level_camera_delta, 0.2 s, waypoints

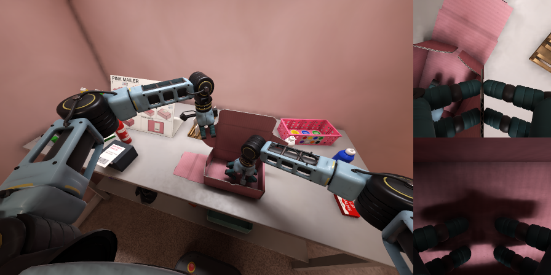R 147 575 319, -6 100 4, -96 -7 28, 25, tips 19 -21 109, 19 20 109, -19 20 109, -19 -20 109. L 2 410 427, 9 100 -2, -18 3 98, 0, tips 18 7 108, 19 -8 108, -19 -8 108, -19 8 109. Base. Head 17 45. Camera 573, 0 70 71, 100 0 0

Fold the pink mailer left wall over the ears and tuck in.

R501513499502500501512t500488509i500500500m500500500r500500500 L503501509499523499501t500497498i500505496m500505496r500495496 E499500
